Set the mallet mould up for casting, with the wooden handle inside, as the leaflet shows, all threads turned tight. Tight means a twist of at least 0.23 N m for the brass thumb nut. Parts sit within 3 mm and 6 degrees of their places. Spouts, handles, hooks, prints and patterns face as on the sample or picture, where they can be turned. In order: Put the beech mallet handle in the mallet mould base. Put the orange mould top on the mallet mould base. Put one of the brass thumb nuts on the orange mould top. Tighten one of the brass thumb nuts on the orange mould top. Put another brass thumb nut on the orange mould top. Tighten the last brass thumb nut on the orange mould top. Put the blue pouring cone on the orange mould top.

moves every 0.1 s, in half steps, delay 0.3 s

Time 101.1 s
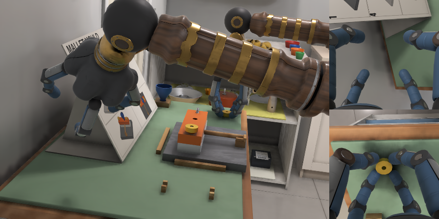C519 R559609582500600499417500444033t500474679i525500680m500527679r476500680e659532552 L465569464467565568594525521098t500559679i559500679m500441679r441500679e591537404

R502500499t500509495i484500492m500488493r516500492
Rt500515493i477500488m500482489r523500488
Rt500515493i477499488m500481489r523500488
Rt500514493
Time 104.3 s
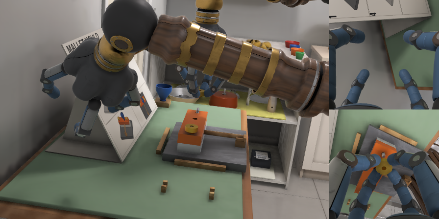C519 R530582537501600501588500453025t500478679i522500679m501522678r478501679e625507578 L465569463467565568594525521098t500559679i559500679m500441679r441500679e591537404

hold
hold
R502502499
R502506499499500503500
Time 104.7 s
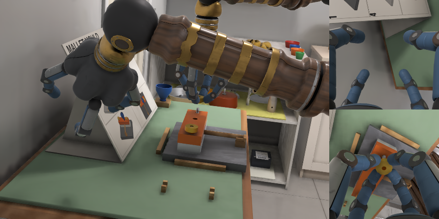C519 R531585537501600501588500453025t500478679i522500679m501522678r478500679e626508578 L465569463467565568594525521098t500559679i559500679m500441679r441500679e591537404

R502508499
R502508499
R502508499
R502508499
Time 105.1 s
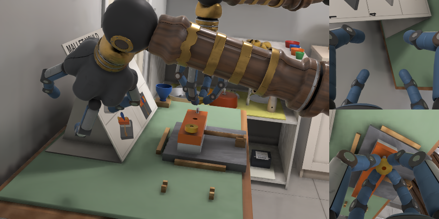C519 R530586537500600500588500453025t500478679i522500679m501522678r478500679e627509578 L465569463467565568594525521098t500559679i559500679m500441679r441500679e591537404

R502508499
R504508499
R504510499
R502510499
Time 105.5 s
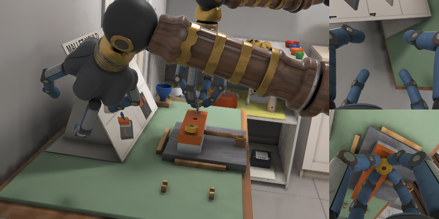C519 R530588537500600500588500453025t500478679i522500679m501522678r478500679e627509577 L465569463467565568594525521098t500559679i559500679m500441679r441500679e591537404

R502510499i478498488m500482490r521500489
R502508499
R502504499
R500504500
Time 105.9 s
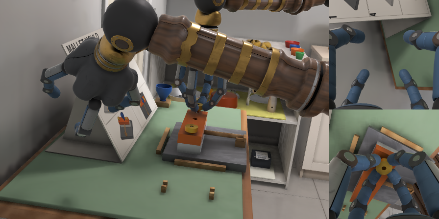C519 R531591537500600500588500453025t500478678i522500679m501522678r478500679e627510576 L465569463467565568594525521098t500559679i559500679m500441679r441500679e591537404

hold
R502498499
hold
hold
hold
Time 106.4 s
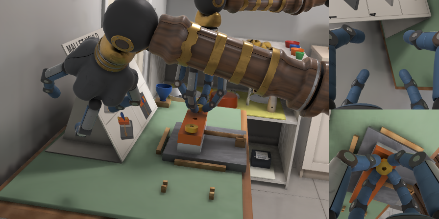C519 R531591537500600500588500453025t500478678i522500679m500522678r478501679e627510576 L465569463467565568594525521098t500559679i559500679m500441679r441500679e591537404

hold
hold
R500500500500514500500t500513493i479497488r520499489
R500500500500536500500t500511494i481497490m500484491r519499490
R500500500500566500500i482497491m500485492r517499491
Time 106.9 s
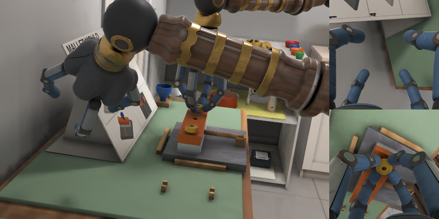C519 R531591537500600500588500453025t500478678i522500679m500522678r478500679e627510576 L465569463467565568594525521098t500559679i559500679m500441679r441500679e591537404

R500500500500590500500t500510495i483497491m500486492
R500500500501602502500m500486493r516499492
R500500500501606502500t500509495i484497492
R500500500501606502500m500487493r515499492
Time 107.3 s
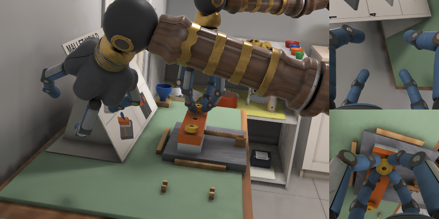C519 R530591537500600500565500424025t500478678i522500679m500523678r478500679e629515570 L465569463467565568594525521098t500559679i559500679m500441679r441500679e591537404

R500500500500604500500r515499493
R500500500500604500500
R500500500501606502500i484498492m499488494r514500493e502520456
R500500500503606501500
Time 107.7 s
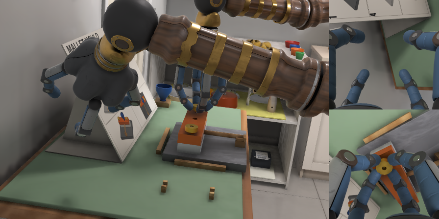C519 R530591537500600500491500400025t500477678i522500679m501522678r478500679e633524558 L465569463467565568594525521098t500559679i559500679m500441679r441500679e591537404

R501500502501604502500
R501500502501604502500
R501500502500606500500
R501500502500606500500
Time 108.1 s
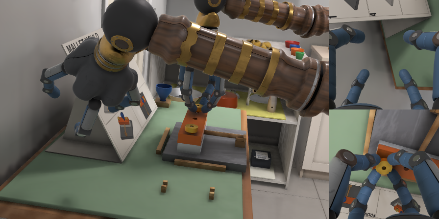C519 R530591537500600500429500429026t500477678i522499679m501522678r478500679e634527551 L465569463467565568594525521098t500559679i559500679m500441679r441500679e591537404

R501500502501604502500e496506478
R501500502501602502500
R501500502500600500500
R501500502500600500500t500510495i485499492m500490495
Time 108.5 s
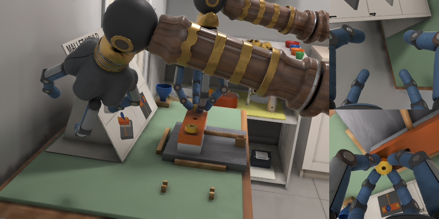C519 R530591537500600500401500512026t500477678i522499679m500522678r478500679e634531541 L465569463467565568594525521098t500559679i559500679m500441679r441500679e591537404

R503500501503600501500
R503500501503600501500
R503500501500598500500
R503500501500598500500e496500491
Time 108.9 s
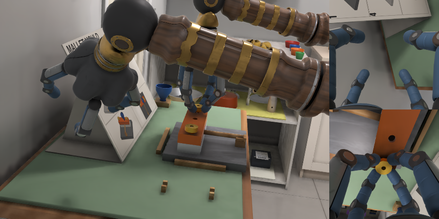C519 R530591537500600500437500578026t500477679i522499679m500522678r477500679e634532536 L465569463467565568594525521098t500559679i559500679m500441679r441500679e591537404

R503500501501598502500
R503500501501598502500
R502500499500598500500
R502500499500588500500
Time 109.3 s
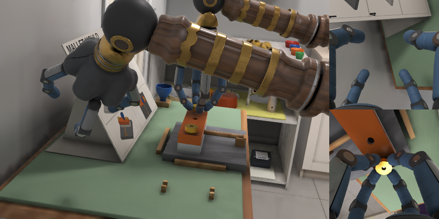C519 R530591537500600500508500600026t500477678i522500679m500522678r477500679e634533532 L465569463467565568594525521098t500559679i559500679m500441679r441500679e591537404

R502500499501570502500
R503500501501546502500
R503500501500520500500
hold
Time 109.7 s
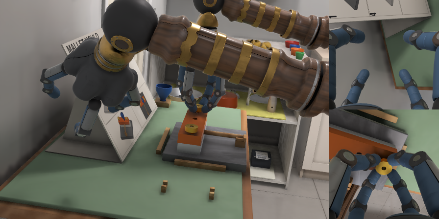C519 R530591537500600500571500571026t500477678i522500679m500522678r477500679e634533529 L465569463467565568594525521098t500559679i559500679m500441679r441500679e591537404

hold
R501500497500492500500t500507497i489498495m500491496r511499495
R501500497500484500500t500502499i496499499m500497499r504500499
R501500497500464500500t500499500i500499500m500501500r499500500
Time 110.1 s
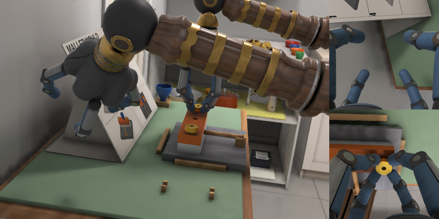C519 R530591537500600500580500560026t500477678i522500679m500522678r477500679e634533529 L465569463467565568594525521098t500559679i559500679m500441679r441500679e591537404

R501502497500442500500t500498500i501499500r499500500e498498516
R501502497500422500500i502499499m500501499r498500499
R502500499500408500500t500497500i502499499m501502499r497500500
R502498499500404500500t500495500i507499500m501505500r493500500
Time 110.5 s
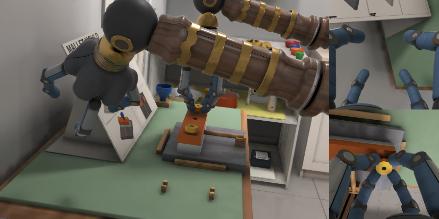C519 R530591537500600500571500570028t500477679i523501680m500524679r477500680e634533529 L465569463467565568594525521098t500559679i559500679m500441679r441500679e591537404

R503498501498404501500i507499500m502505500r495500500
R504498500498404501500i504500500m501504500
R504498500500404500500m500501500e499494524
R503498501500404500500
